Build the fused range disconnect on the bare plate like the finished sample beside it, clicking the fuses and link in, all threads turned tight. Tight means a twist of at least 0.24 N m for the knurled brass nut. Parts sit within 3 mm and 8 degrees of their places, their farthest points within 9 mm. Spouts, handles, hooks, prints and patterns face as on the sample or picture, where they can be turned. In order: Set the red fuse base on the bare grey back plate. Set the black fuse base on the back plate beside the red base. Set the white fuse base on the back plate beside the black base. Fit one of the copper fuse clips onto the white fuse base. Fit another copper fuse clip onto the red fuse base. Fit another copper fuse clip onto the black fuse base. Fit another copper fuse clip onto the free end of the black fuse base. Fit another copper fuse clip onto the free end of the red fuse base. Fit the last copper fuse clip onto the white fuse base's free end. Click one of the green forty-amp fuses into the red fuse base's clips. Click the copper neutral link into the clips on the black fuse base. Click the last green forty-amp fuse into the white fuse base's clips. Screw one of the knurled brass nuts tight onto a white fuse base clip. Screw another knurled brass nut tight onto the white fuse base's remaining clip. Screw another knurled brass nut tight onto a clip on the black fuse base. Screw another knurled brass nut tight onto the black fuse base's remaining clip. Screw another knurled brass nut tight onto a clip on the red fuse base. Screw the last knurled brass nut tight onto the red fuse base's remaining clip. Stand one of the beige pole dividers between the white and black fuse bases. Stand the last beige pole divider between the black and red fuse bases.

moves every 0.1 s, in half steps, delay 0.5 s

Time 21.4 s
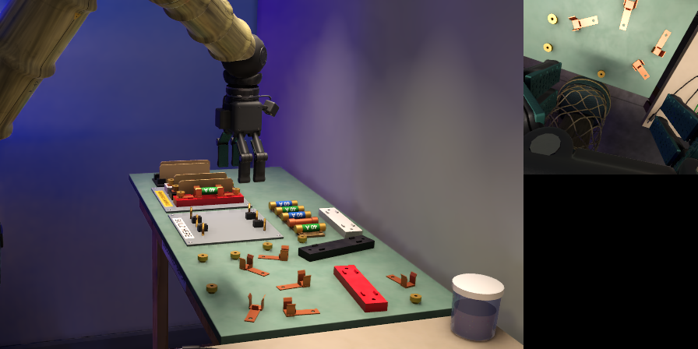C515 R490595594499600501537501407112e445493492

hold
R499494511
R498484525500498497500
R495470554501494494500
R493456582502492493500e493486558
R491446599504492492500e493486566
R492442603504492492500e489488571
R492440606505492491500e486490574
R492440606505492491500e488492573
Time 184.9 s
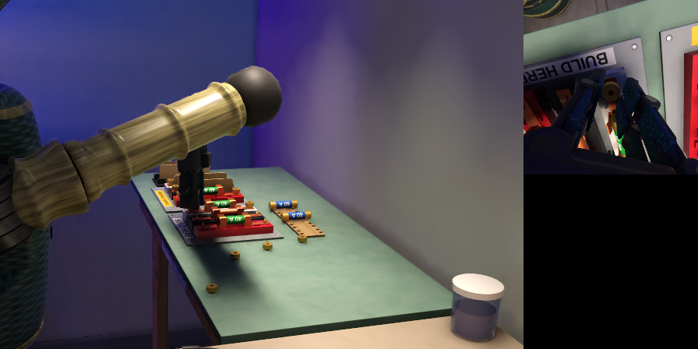C515 R457642703500600500501500600025e497559593

R497502500500410500500
R500500500500452500500
R500500500
hold
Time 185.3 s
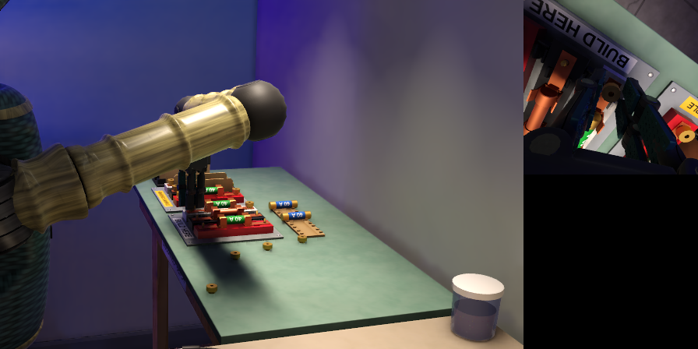C515 R457643703500600500423500564025e499565593

hold
R500500500500544500475e498496501
R500500500500586500500e494484502
R500498500500602500500e491476502
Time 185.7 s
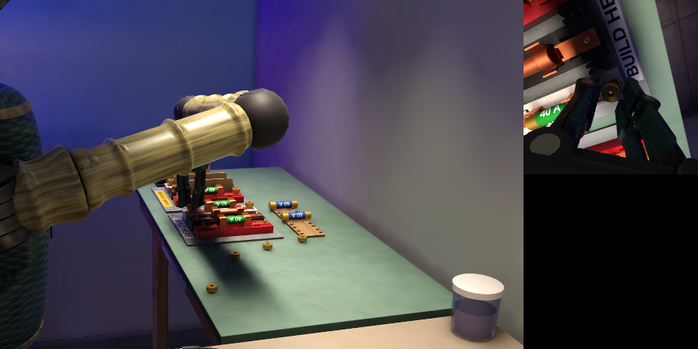C515 R457643703500600500407500536025e500567593

R500498500502604499500e491474502
R500498500502604499500
R500498500500604500500e488468502
R500498500502602499500e488474505
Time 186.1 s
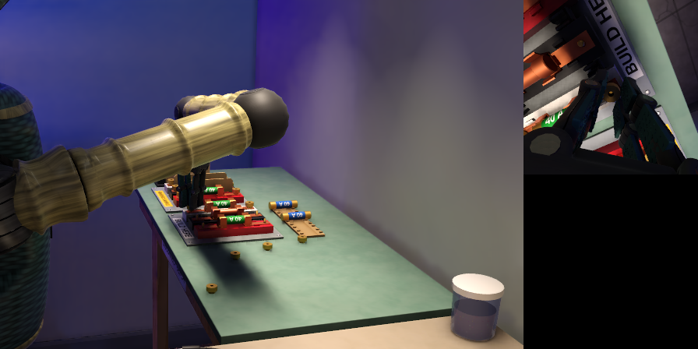C515 R457643703500600500423500564018e499566593

R500498500502604499500
R500498500502604499500e484464503
R500498500500604497500
R500498500500604497500e481464505
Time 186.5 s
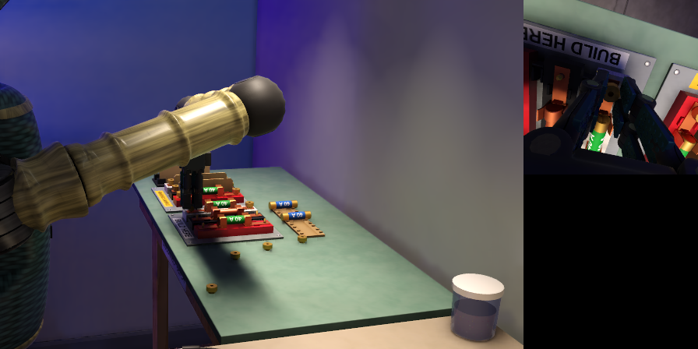C515 R457643703499600500500500600018e497560594

R500500500500604497500
R500500500500606497500e477460506
R500500500500608497500
R500500500500608497500e470454507
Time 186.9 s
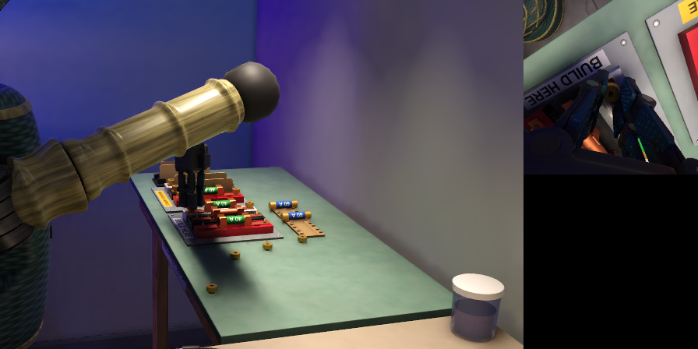C515 R457643703499600500563501577018e493553594

R500500500500608497500
R500500500500608497500e464452510
R500500500500608497500
R500500500500610497500e456452513
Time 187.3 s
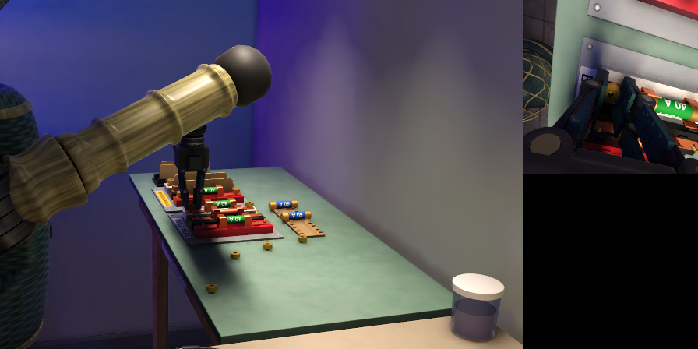C515 R457643703499600500600501509018e489545596

R499500498500612497500
R499500498500614497500e444450518
R499500498500618497500
R499500498500620497500e433450522
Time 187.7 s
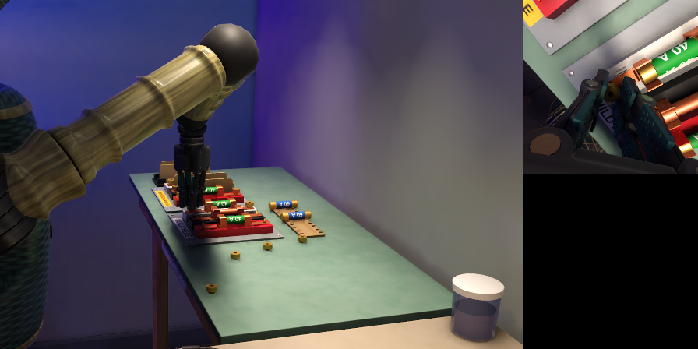C515 R457643703499600500567501426018e482535598

R499500498500618497500
R499500498500608497500e433460522
R499500498500596497500e459478513
R499498498500570497510e491496502
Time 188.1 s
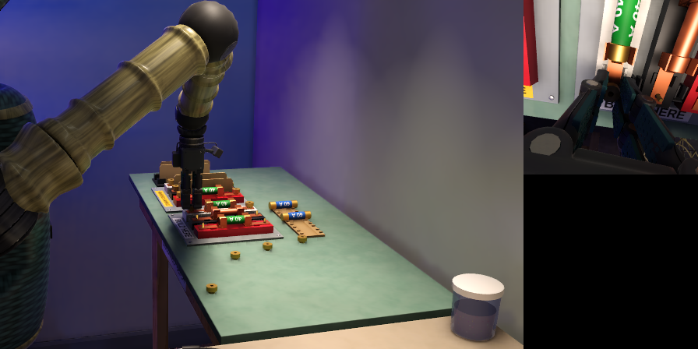C515 R457643703499600500486500401018e470525601

R499498498499492498508
R499498498499418498500e556532482
R500498500500386500500
R501500502500382500500e566548479
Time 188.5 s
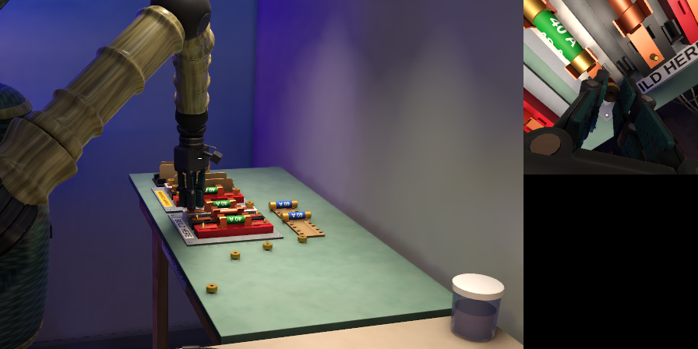C515 R457643703499600500425500433017e459518605

R501500502500384500500
R500500500498386501500e554550484
R500500500497386500500e551552486
R500502500500388500500
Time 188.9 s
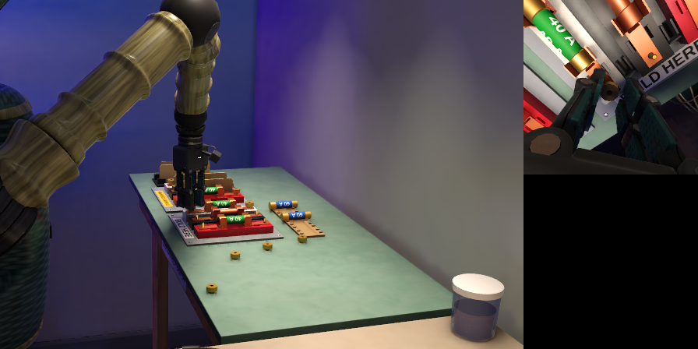C515 R457643703500600500468500405026e469524602

R498502501500390500500e538546489
R498500501497392500500e536550490
R500500500497392500500
R500500500498392501500e528540490
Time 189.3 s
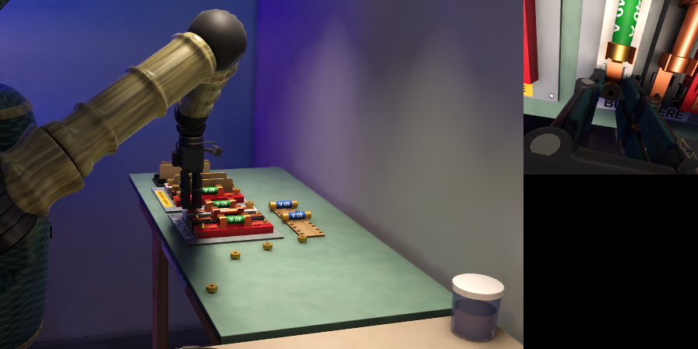C515 R457643703500600500551500414026e481535598

R499500498500394500500e526542491
R500500500500396500500
R500502500498396501500e519534495
R498500501498396501500e520540496
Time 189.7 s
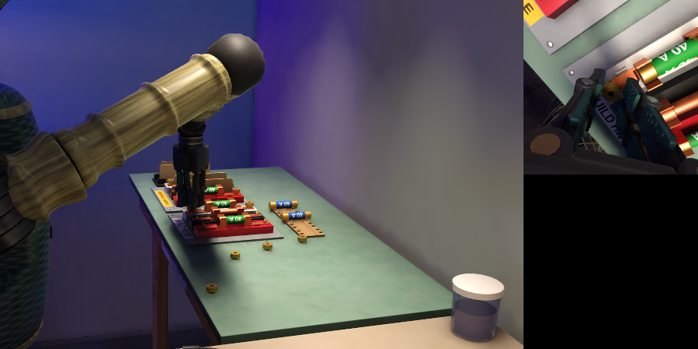C515 R457643704500600500595500469026e488544596

R500500500500396500500e519538495
R500500500500396500500
R499500498500398500500e512528498
R497502500500398500500e513534497
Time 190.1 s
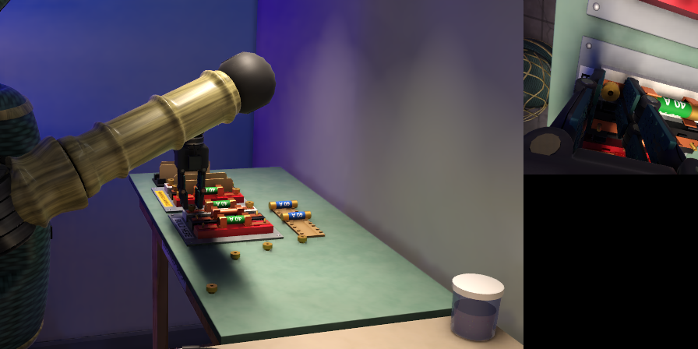C515 R457643703500600500588500547026e493553594

R500500500500396500500e512532498
R500500500499396498500e508528501
R498498501500398500500
R498502501498398501500e507526499
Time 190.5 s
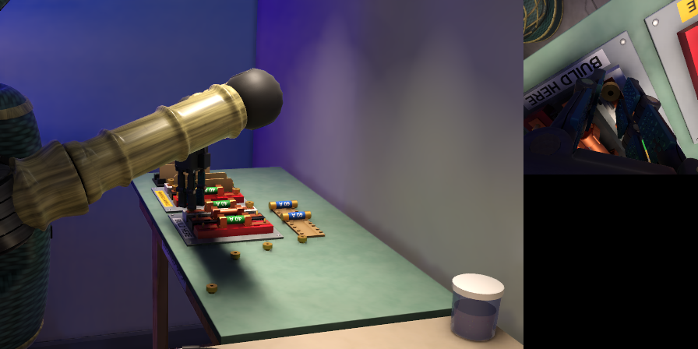C515 R457643703500600500530500595026e497560593

R500500500498396501500e507526499
R502500499500398500500e507524499
R499500498500428500500
R497500500500468500500
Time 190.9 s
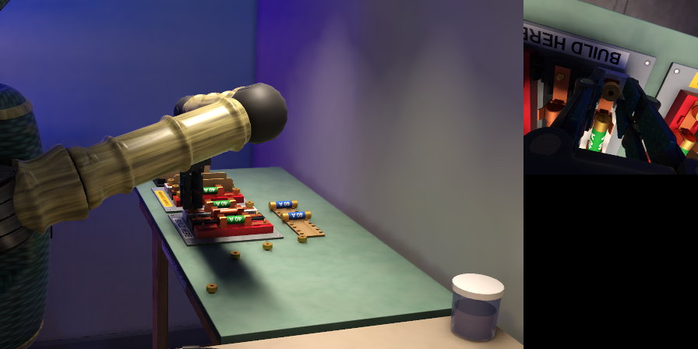C515 R457643703500600500454500589026e499566593

hold
hold
R503500500500546500474e498496501
R503500500500588500500e496486501
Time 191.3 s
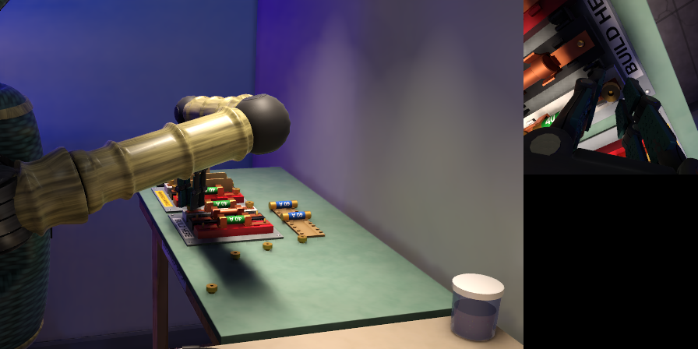C515 R457643703500600500408500539026e500571593

R500498500502602499500e493478504
R500498500502604499500
R500498500500604500500e491472502
R500498500500604500500e491476502
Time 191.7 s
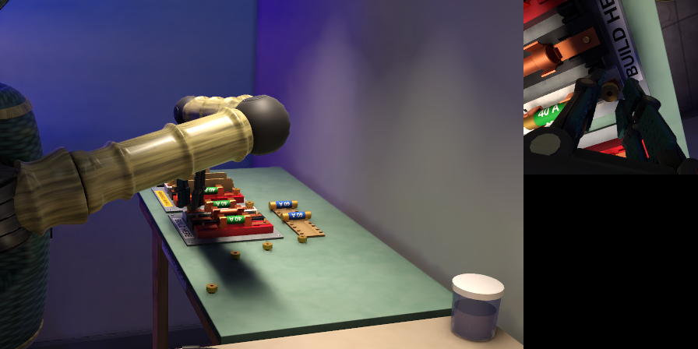C515 R457643703500600500412500548022e500570593

R500498500502604499500e491474502
R500498500502602499500
R500498500502602499500e487468503
R500498500502604499500
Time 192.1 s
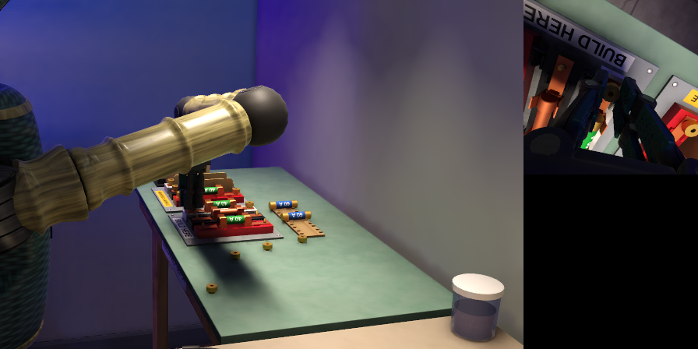C515 R457643703500600500471500596019e499565593

R500498500502604499500e485468504
R500498500502604499500
R500498500502604499500e483464504
R500498500500604497500e480464507
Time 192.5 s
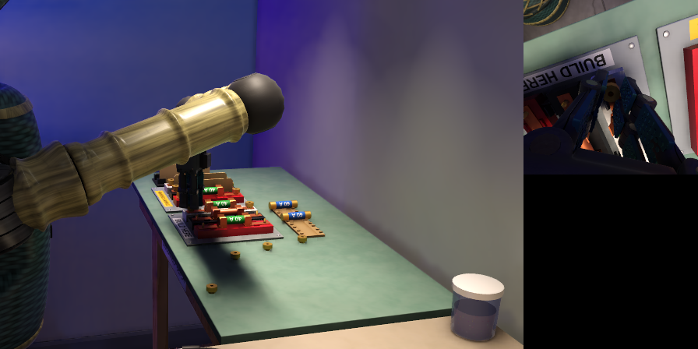C515 R457643703500600500546500589018e496559594

R500498500500606497500
R500498500500608497500e474456506
R500498500500608497500
R500498500500608497500e468454508
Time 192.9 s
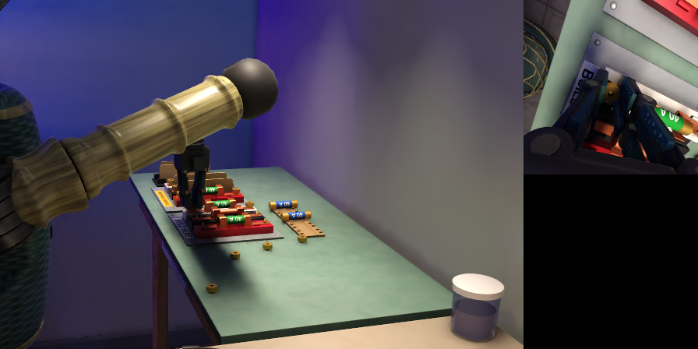C515 R457643703499600500598501520018e493552595

R500498500500608497500
R500498500500608497500e461452512
R500498500500608497500
R500498500500612497500e450450515
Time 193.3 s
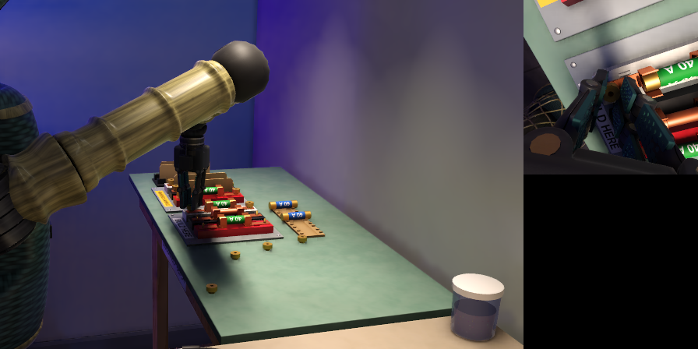C515 R457643703499600500587501451018e488543596

R500498500500614497500e446450516
R500498500500616497500e440450519
R500498500500618497500
R500498500500618497500e428452523
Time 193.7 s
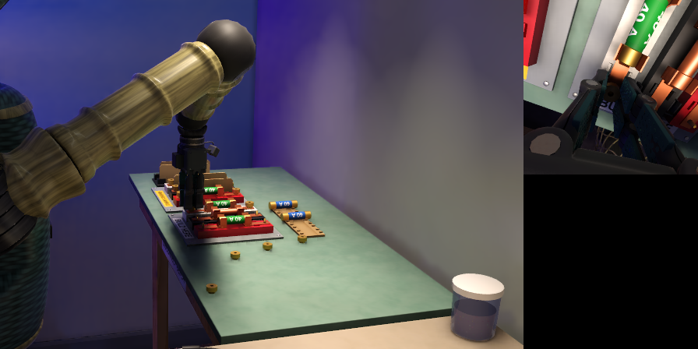C515 R457643703499600500514500401018e480533598

R500498500500566497510
R500496500499470498507
R500496500499404498500e551534483
R502500499499382498500
